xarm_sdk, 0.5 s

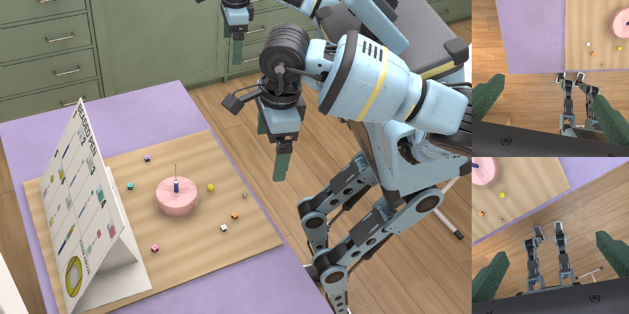R 418 -112 367, 0 0 -100, 0 -100 0, 110. L 441 352 455, 0 0 -100, 0 -100 0, 110. Base. Camera 669 985 1109, -18 -68 -71, -98 19 6
right.set_servo_cartesian([418.1, -111.6, 367.1, -179.9, 0.1, -0.1])
right.set_gripper_position(850)
left.set_servo_cartesian([441.0, 351.9, 454.8, 180.0, 0.2, 0.1])
left.set_gripper_position(850)
base.move(0.0, 0.0, 0.0)

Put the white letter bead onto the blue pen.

right.set_servo_cartesian([417.1, -111.6, 368.9, -179.9, 0.0, -0.1])
left.set_servo_cartesian([439.9, 351.5, 456.8, 180.0, -0.1, 0.0])
base.move(5.8, 10.6, 1.8)
